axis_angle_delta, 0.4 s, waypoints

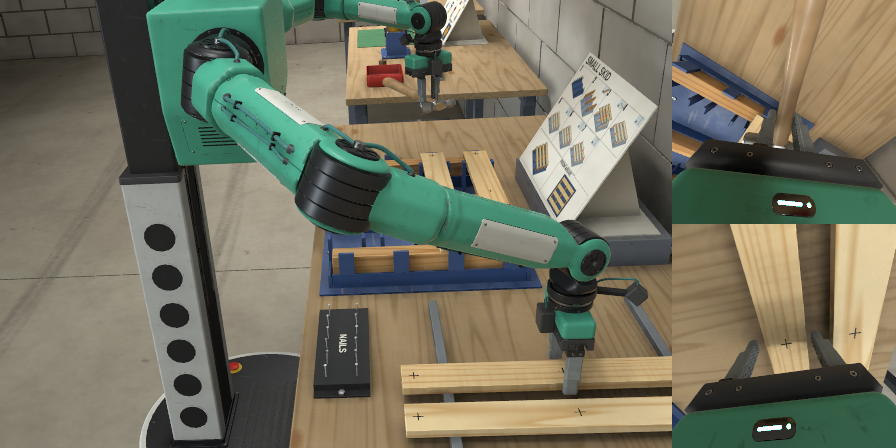R 605 -491 32, -1 -1 -100, 0 -100 1, 78. L 476 400 196, 0 0 -100, 91 41 1, 24. Base. Camera 320 -1393 749, -5 89 -45, 100 3 -6

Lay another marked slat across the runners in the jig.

right position: 0.0 0.0 0.0; rotation: -0.38 0.92 -0.10 0.1; gripper: 4.8
left position: 0.0 0.0 0.2; rotation: -0.77 -0.64 0.00 0.1; gripper: 0.0
base: 0.0 0.0 0.0
